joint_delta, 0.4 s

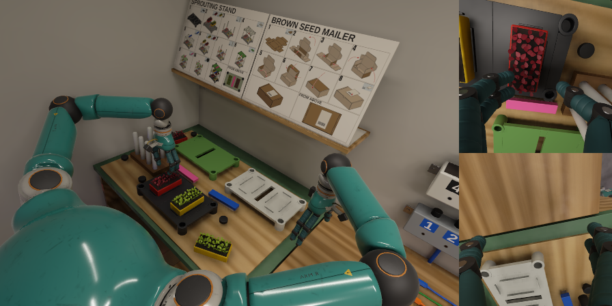R joints 117 82 -80 94 104 -91 -122, 540 -318 123, 0 1 -100, -94 33 1, 126, tips 0 -75 146, 12 74 147, -12 74 147. L joints 113 80 -71 111 103 -93 -37, 481 238 122, 0 0 -100, 7 100 0, 53, tips 0 36 146, 12 -35 147, -12 -35 147. Torso joints 372. Base. Camera -101 -376 768, 71 42 -57, 55 -83 8

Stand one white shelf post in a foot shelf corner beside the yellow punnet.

L523489503359502450543481t500491500i500509499m500509499 B500500500
